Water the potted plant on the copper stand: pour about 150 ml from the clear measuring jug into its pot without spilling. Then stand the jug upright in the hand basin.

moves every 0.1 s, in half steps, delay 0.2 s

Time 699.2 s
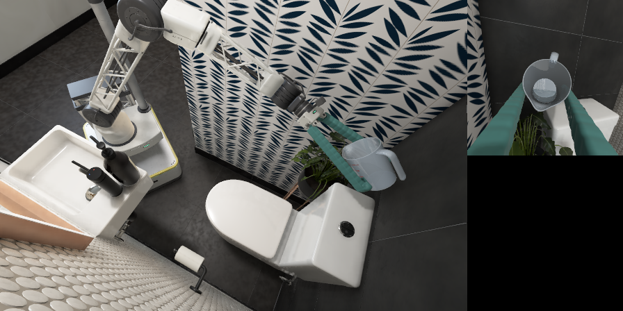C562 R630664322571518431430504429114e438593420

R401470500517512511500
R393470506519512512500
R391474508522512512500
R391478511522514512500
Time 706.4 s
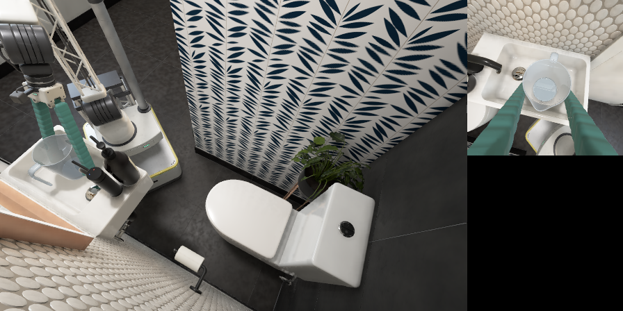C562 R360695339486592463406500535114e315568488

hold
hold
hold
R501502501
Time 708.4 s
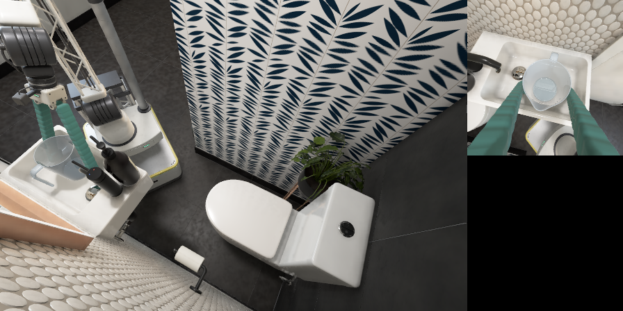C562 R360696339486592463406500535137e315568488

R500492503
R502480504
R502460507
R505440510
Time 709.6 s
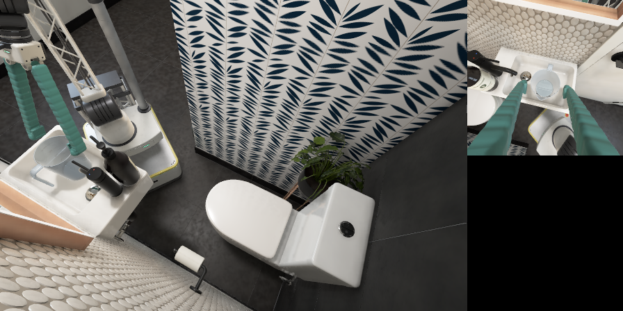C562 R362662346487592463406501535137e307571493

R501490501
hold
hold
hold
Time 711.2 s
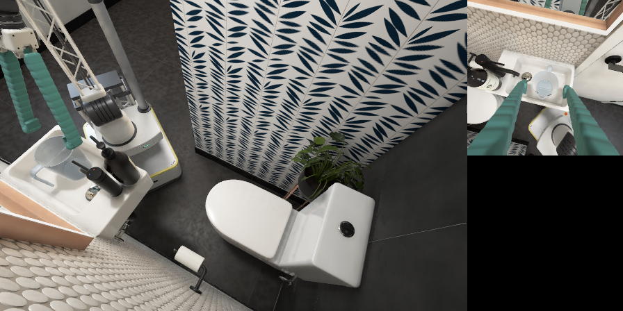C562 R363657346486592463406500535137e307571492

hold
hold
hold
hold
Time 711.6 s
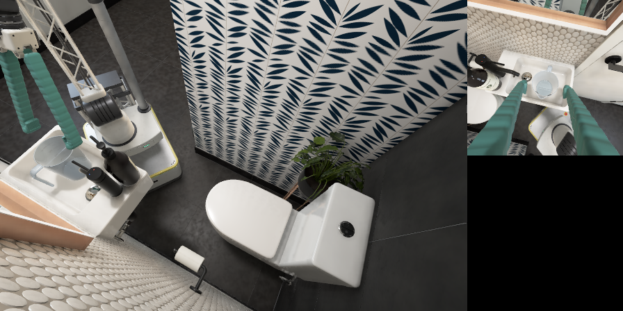C562 R363657346486592463406500535137e307571492

done
